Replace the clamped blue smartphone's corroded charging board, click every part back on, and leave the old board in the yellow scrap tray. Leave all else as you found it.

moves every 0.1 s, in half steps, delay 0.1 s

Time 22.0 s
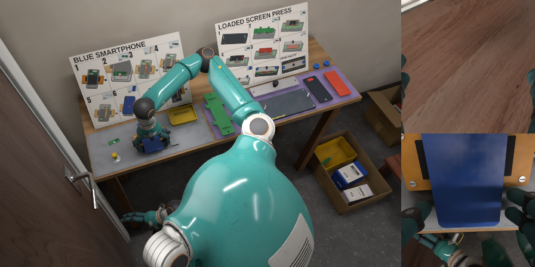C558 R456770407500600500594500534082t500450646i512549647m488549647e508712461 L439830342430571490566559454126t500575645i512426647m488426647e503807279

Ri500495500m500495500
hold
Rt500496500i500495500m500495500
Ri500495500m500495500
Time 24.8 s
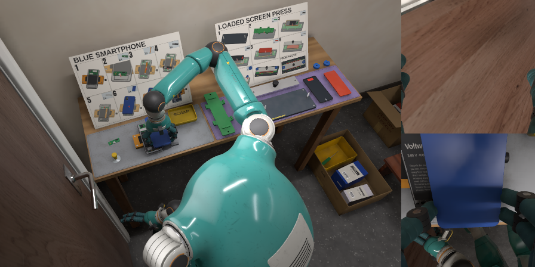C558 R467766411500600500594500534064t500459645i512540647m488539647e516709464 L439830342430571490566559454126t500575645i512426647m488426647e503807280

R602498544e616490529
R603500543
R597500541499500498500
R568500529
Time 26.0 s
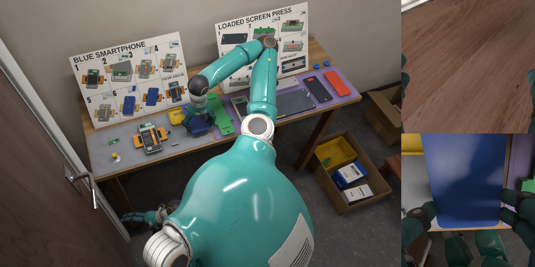C558 R501766427501600498594500533064t500459645i512540647m488539647e562707470 L439830342430571490566559454126t500575645i512426647m488426647e503807279

R523500514e530550508
R537500531e559534494
R552500545499500498500e594492473
R556500558
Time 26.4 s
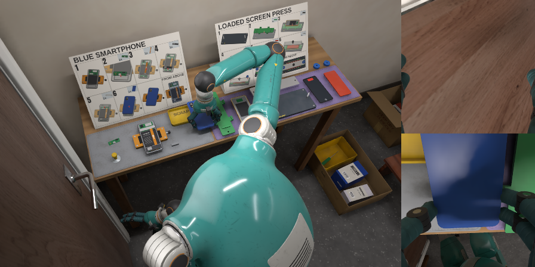C558 R508766432501600498594500534064t500459645i512540647m488539647e570714470 L439831342430571490566559454126t500575645i512426647m488426647e503807279

R546500580
R531498599497500499500
R510500608
R489502608
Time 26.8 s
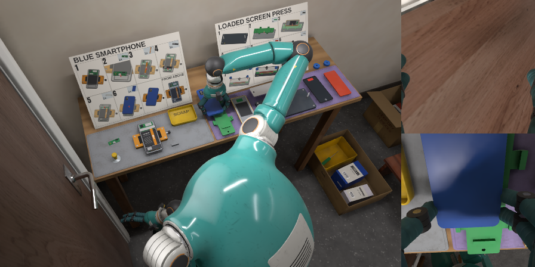C558 R516766447502600497594500533064t500459645i512540647m488539647e589703459 L439830342430570490566559454126t500575645i512426647m488426647e503807279

R474502606
R465502605
R462506602500500500500
R467512590
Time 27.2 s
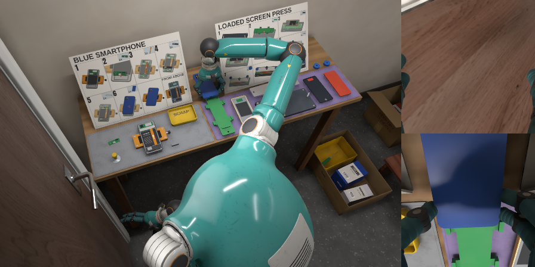C558 R511766473501600495594500534064t500459645i512540647m488539647e585708463 L439830342430570490566559454126t500575645i512426647m488426647e503807279

R477524560
R486530529
R493520511
R497506503502500499500
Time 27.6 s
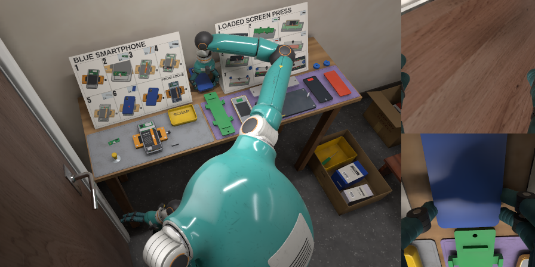C558 R507770484502600495594500534064t500459645i512540647m488539647e578716467 L439830342430571490566559454126t500575645i512426647m488426647e503807280

R499500498
hold
R499500498
R497504499
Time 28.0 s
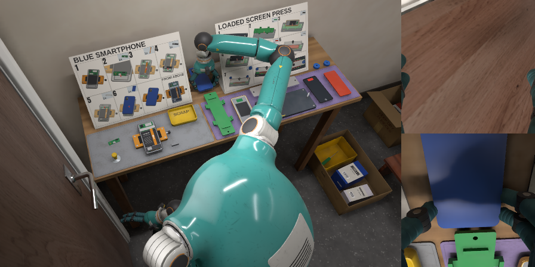C558 R507771484502600496594500534064t500459645i512540647m488539647e578716468 L439830342430570490566559454126t500575645i512426647m488426647e503807280

R496508499
R497508499
R500508500
R500510500
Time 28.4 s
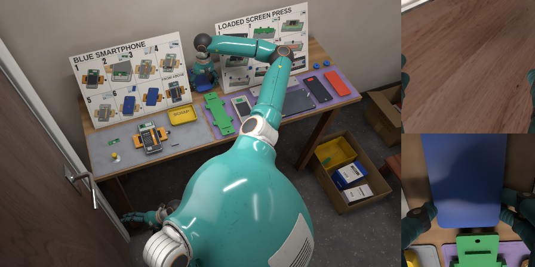C558 R506772484502600496594500534064t500459645i512540647m488539647e578717468 L439830342430571490566559454126t500575645i512426647m488426647e503807280

R500510500
R500506500
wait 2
Rt500522496i500480497m500480497
Rt500505500i500495500m500495500
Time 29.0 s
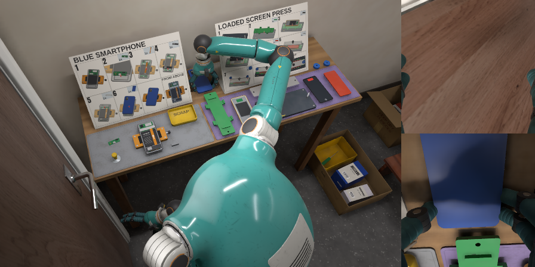C558 R506773484502600496594499534064t500459645i512540646m488539647e578717468 L439830342430571490566559454126t500575645i512426647m488426647e503807280

Rt500499500i500501500m500501500
Rt500498500i500503500m500503500
Rt500498500i500504500m500504500
Rt500497500i500505500m500505500
Rt500497500i500506500
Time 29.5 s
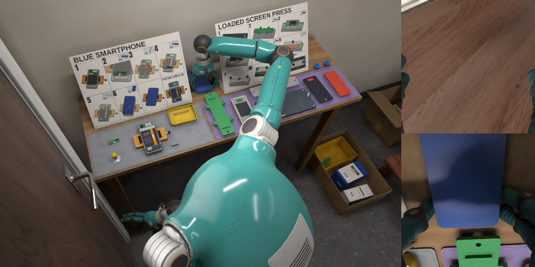C558 R506773484502600496594500534069t500455645i512541646m488542647e578717468 L439830342430571490566559454126t500575645i512426647m488426647e503807280

hold
Rt500498500i500505501m500501500
Ri500505501
hold
R503496501t500501500
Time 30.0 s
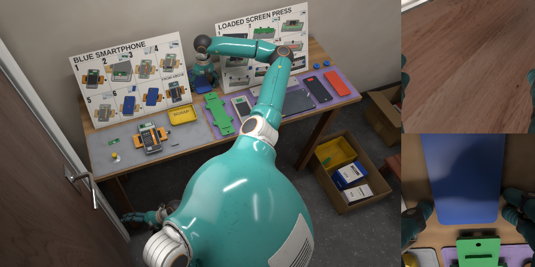C558 R506773484502600496594500534076t500452645i512546647m488545647e578717468 L439830342430571490566559454126t500575645i512426647m488426647e503807280

R502486499498498501500
R501472497i500500499
R505460488500494500500i500498499
R512456463500484500500i500497500
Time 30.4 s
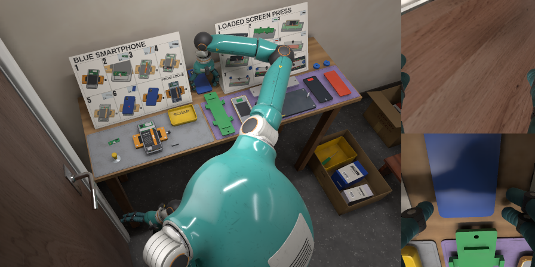C558 R507769483502600495594500535077t500453645i512548647m488545647e578716468 L439830342430570490566559454126t500575645i512426647m488426647e503807280

R520462437501474502500i500498500
R528476422501468502500
R528492416500466500500
R525500411498466501500
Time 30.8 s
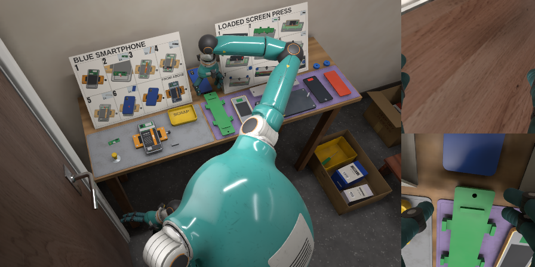C558 R512763470502600497585500553076t500453645i512546647m488545647e584709464 L439830342430570490566559454126t500575645i512426647m488426647e503807280

R513500421498468501500
R486500454498476501500
R466500485498484501500
R473500502
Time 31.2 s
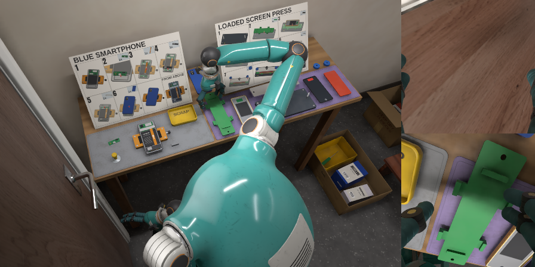C558 R512763456502600497572500569076t500453645i512546646m488545647e586706462 L439830342430570490566559454126t500575645i512426647m488426647e503807280

hold
hold
hold
hold
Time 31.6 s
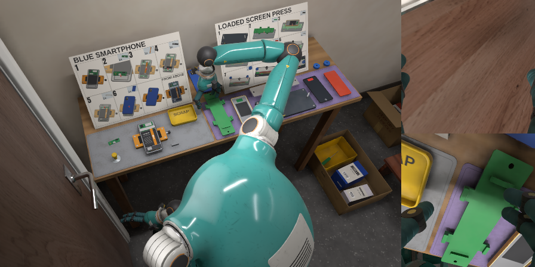C558 R509763457502600497571501571076t500453645i512546646m488545647e583710464 L439830342430571490566559454126t500575645i512426647m488426647e503807280

hold
Rt500498501i500502501m500503501
Rt500490503i500510502m500510502
Rt500483502i500520501m500517501
Rt500476499i500522500m500519500
Rt500483498i500518498m500519498
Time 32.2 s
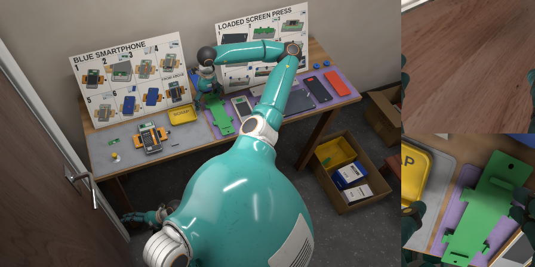C558 R509763457502600497571501571102t500440648i512560648m488558648e583710464 L439830342430571490566559454126t500575645i512426647m488426647e503807280

hold
Rt500495499i500505499
hold
hold
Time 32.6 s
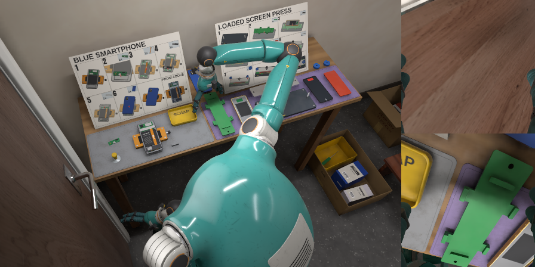C558 R509763457502600497571501570126t500426646i512574647m488573647e583710464 L439830342430570490566559454126t500575645i512426647m488426647e503807280

R492500496500498500500t500503500i500497500m500498500
R485500492500496500500t500512500i500488500m500489500e482506510
R478500490500492500500t500512500i500488500m500488500e475512514
R473500487500490500500t500510500i500489500m500489500
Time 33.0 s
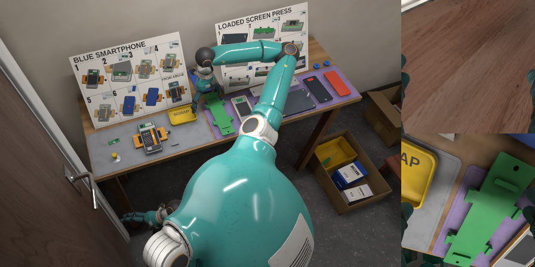C558 R507763456502600497569501572117t500433646i512566647m488567647e581711465 L439830342430570490566559454126t500575645i512426647m488426647e503807280

R466500483500488500500t500507500i500489500m500489500
R459500481501484502500t500506500i500489500m500489500
R454500479501478502500t500505500i500489500m500489500
R451500476501476502500t500506499i500489499m500489499
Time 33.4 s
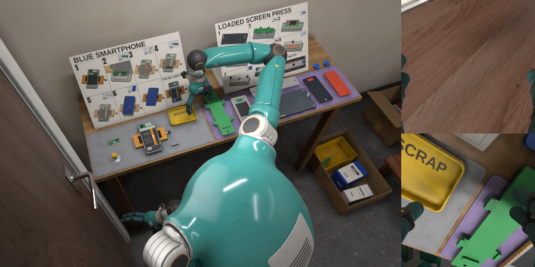C558 R500763452502600497561501579094t500442646i512553647m488553647e572717470 L439830342430570490566559454126t500575645i512426647m488426647e503807279

R450500474500474500500t500507499i500489495m500489495
R451500476500470500500t500508499i500488490m500488490
R449500476501470502500t500509499i500487485m500487485
R449502476501470502500t500509496i500489488m500489488e440508504
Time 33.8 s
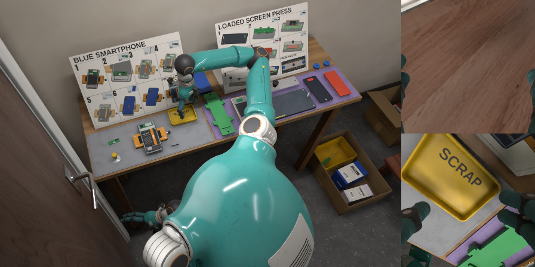C558 R489763447502600498543501590070t500450645i512538640m488538640e557723473 L439830342430570490566559454126t500575645i512426647m488426647e503807280

R451502476501468502500t500509492i500490493m500490493e446494500
R451500476501466502500t500509489i500490498m500490498e447488498
R451500476501468502500t500512488i500495500m500495500e444490494
R449500476501468502500t500510492i500495500m500495500e446494494
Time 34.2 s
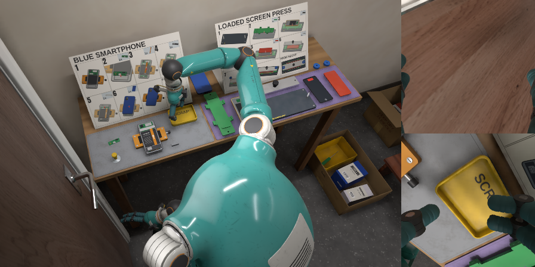C558 R479763442502600499523501597048t500461638i512527631m488526631e544723474 L439830342430570490566559454126t500575645i512426647m488426647e503807280

R449500476500468500500t500508496i500496500m500496500e445494492
R451500476500468500500t500506499e446490489
R451500476501470502500t500505500e450492488
R451500476501470502500i500500499m500500499
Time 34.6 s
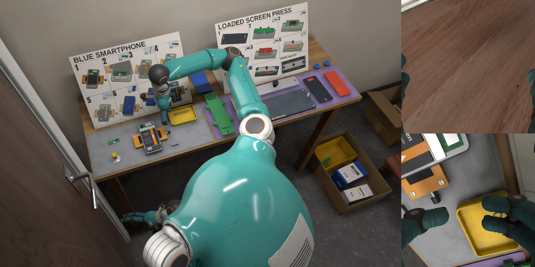C558 R468763437502600499499501600032t500472630i512521631m488521631e531722472 L439830342430570490566559454126t500575645i512426647m488426647e503807279

R449500476501472502500t500506498i500497499m500497499
R451502477501476502500t500503500i500499500m500499500e453494483
R454506479501480502500t500503498i500497499m500497499e459486483
R459508481501482502500t500507497i500494498m500494498e464492484
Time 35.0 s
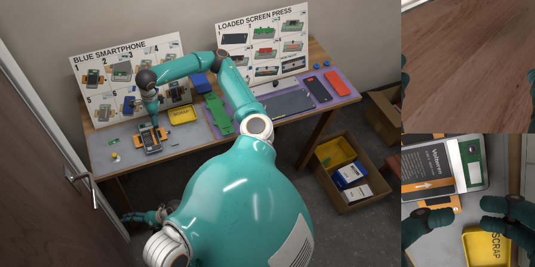C558 R456763431501600500477500597024t500478629i512519630m488519630e520721468 L439830342430570490566559454126t500575645i512426647m488426647e503807280

R468514485500486500500t500501501i500501501m500501501e471500486
R476518489500490500500
R487520493499494503500t500497502
R497520497499496503500
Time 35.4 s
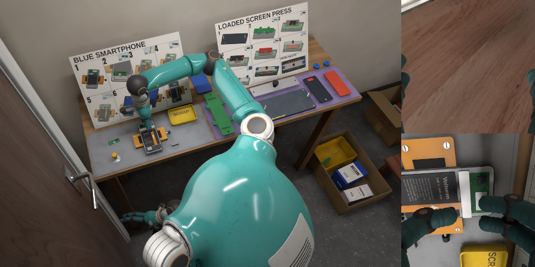C558 R449766428501600500468500595022t500480629i512519631m488519631e513720465 L439830342430571490566559454126t500575645i512426647m488426647e503806279

R500508500500498500500i500501500m500501500
R500502500
R500500500
hold
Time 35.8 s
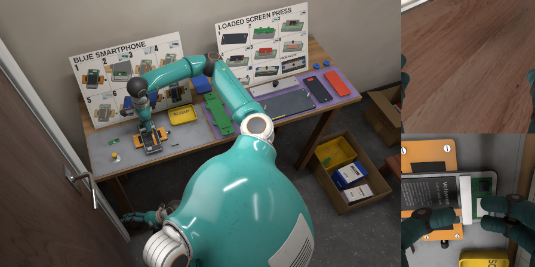C558 R449768428500600500466500594024t500479629i512520631m488520631e513722465 L439830342430571490566559454126t500575645i512426647m488426647e503806279

hold
R502508499
R502514499
R502516499
R500514500
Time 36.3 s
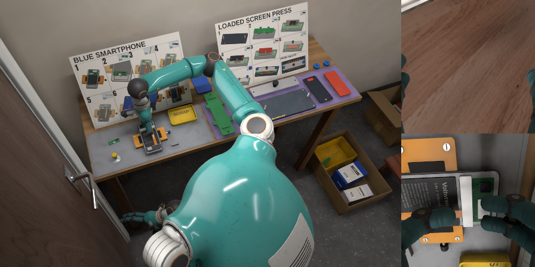C558 R450770428500600500467500594024t500479629i512520631m488520631e513723465 L439830342430571490566559454126t500575645i512426647m488426647e503806279

R500510500
R499506498
hold
hold
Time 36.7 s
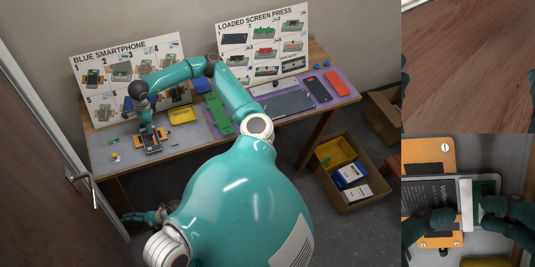C558 R450772428500600500467500594024t500479629i512520630m488520631e513724465 L439830342430570490566559454126t500575645i512426647m488426647e503806279

R500502500
hold
Rt500505500i500496501m500496500
Rm500495500
Rt500505500i500496501m500495500
Rt500503500i500495500m500495500
Rt500503500i500495500m500495500
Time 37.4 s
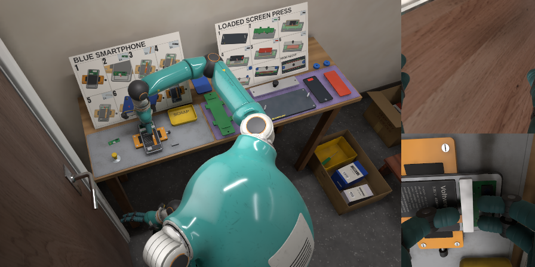C558 R450772428500600500467500594015t500484629i512516630m488516631e513724465 L439830342430571490566559454126t500575645i512426647m488426647e503806279

Ri500495500m500495500
Rt500503500i500496501m500495500
Rt500503500i500496501m500495500
Rt500504500i500501500m500500499
